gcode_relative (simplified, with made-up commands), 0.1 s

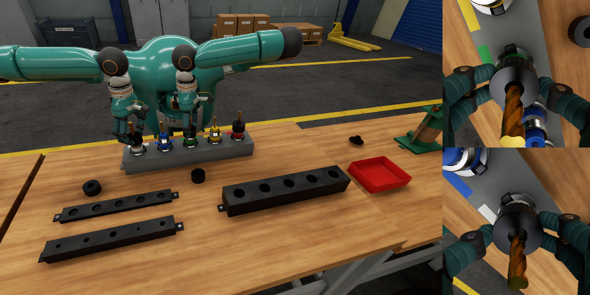R 350 -170 126, -1 1 -100, 80 -59 -1, 37, tips 0 -27 145, 12 27 146, -12 27 146. L 353 10 127, -1 0 -100, 95 -32 -1, 37, tips 0 27 145, 12 -27 146, -12 -27 147. Base. Camera 969 -61 549, -74 22 -63, 26 96 3

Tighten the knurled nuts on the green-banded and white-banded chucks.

T1 G91 G1 X1.3 Y-0.1 Z0.0 A-0.4 B0.1 C-11.5 S22.3
T2 G91 G1 X0.0 Y0.0 Z0.0 A-0.2 B0.0 C-11.5 S22.6
